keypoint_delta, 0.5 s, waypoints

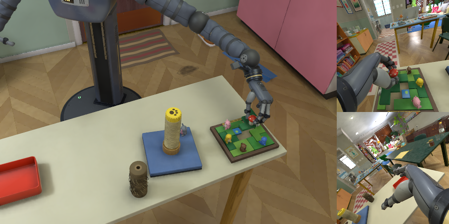R -536 691 909, 82 31 -49, -49 -9 -87, 96, tips 15 -12 123, 21 106 124, 4 106 125, -13 107 122, -28 104 102. L 339 911 840, -22 87 -44, -61 23 76, 25, tips 15 -28 124, 23 -68 125, 6 -68 125, -10 -42 56, -22 -42 51. Base. Camera 1022, 3 73 69, 100 -4 0

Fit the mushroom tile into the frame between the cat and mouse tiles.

R500500500 L499509503513498485494503508t501489497i499505499m501506498r500500500l500500500 B500500500
